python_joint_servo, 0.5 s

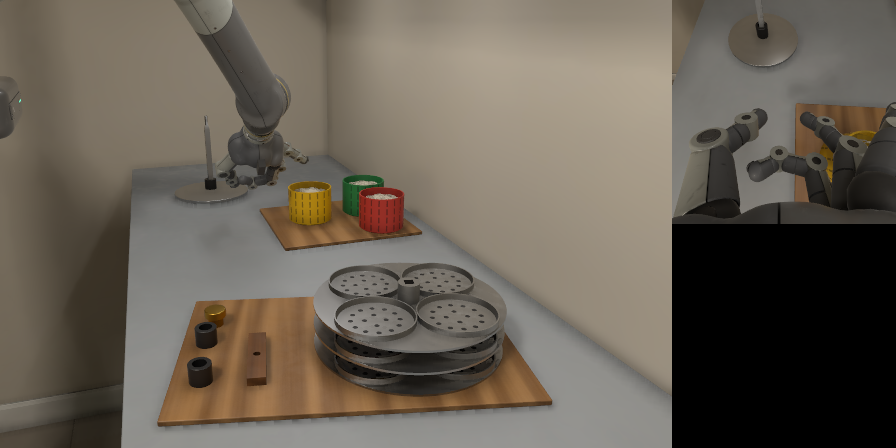R joints 43 64 42 104 3 36 -34, 592 108 101, 6 70 -71, 100 -8 0, 45, tips 0 -35 176, 30 127 155, 0 33 178, -30 -25 119. Torso joints 917. Base. Camera 277 -1125 434, 37 87 -33, 92 -39 -1
arm.servo_j([0.751, 1.123, 0.733, 1.816, 0.055, 0.633, -0.586])
arm.gripper.move(0.045)
arm.move_thumb(0.000, -0.035, 0.176)
arm.move_index(0.030, 0.127, 0.155)
arm.move_middle(0.000, 0.033, 0.178)
arm.move_ring(-0.030, -0.025, 0.119)
torso.move(0.917)
base.move(0.000, 0.000, 0.000)

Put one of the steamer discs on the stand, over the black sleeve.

arm.servo_j([0.964, 1.078, 0.719, 1.821, 0.083, 0.678, -0.624])
